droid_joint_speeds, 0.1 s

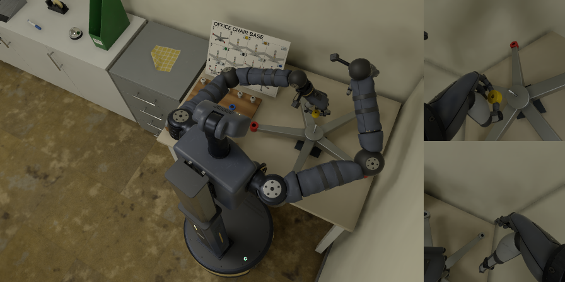R joints 104 40 -70 85 -108 93 -139, 620 -220 1150, 0 0 -100, 100 0 0, 96, tips 15 -12 123, 21 106 124, 4 106 125, -13 107 122, -28 104 102. L joints 79 7 -67 86 73 -74 7, 513 -136 973, 0 0 -100, -37 93 0, 14, tips 18 -26 106, 17 -67 108, 6 -45 63, -10 -43 55, -22 -42 51. Torso joints 617. Base. Camera -302 -423 2300, 29 37 -88, 65 -76 -11

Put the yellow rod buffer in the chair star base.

[0.00, -0.01, 0.00, 0.00, 0.00, 0.00, 0.01, 0.00, 0.000, 0.000, 0.000, 0.000, 0.000, 0.000, 0.000, 0.000, 0.000, 0.000, 0.000, 0.000, 0.000, 0.000, 0.000, -0.05, -0.18, -0.01, -0.20, 0.12, 0.06, -0.39, 1.00, 0.000, 0.000, 0.000, 0.000, 0.000, 0.000, 0.000, 0.000, 0.000, 0.000, 0.000, 0.000, 0.000, 0.000, 0.000, 0.000, 0.000, 0.000, 0.00]
